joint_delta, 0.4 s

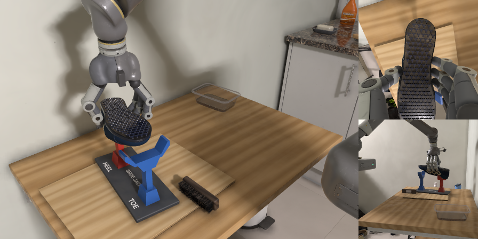R joints -45 38 -18 88 -10 59 115, 607 314 205, 12 -5 -99, -23 -97 2, 67, tips 0 -50 176, 30 38 178, 0 40 178, -30 48 178. Torso joints 782. Base. Camera -43 613 588, 70 -52 -49, -60 -80 -1

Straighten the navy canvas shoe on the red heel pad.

R519480520529500475433485t500527495i500486497m500486498r500486498 B500500500
